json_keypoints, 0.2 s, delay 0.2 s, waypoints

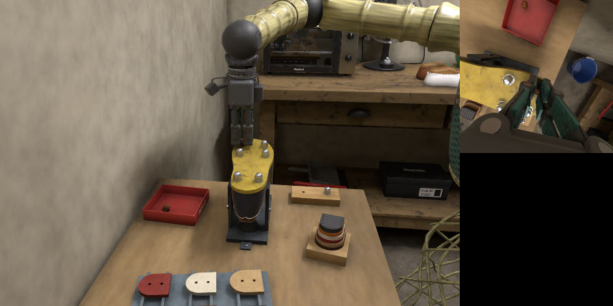R 688 49 174, 0 0 -100, 7 -100 0, 11. Camera 547 927 535, 18 -89 -41, -98 -19 -2
{"arm": {"points": [688.9, 49.2, 293.8, 687.2, 64.6, 173.8, 689.5, 33.9, 173.8]}}

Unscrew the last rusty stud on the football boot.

{"arm": {"points": [689.0, 49.2, 296.5, 681.5, 56.0, 176.5, 695.6, 41.8, 176.4]}}
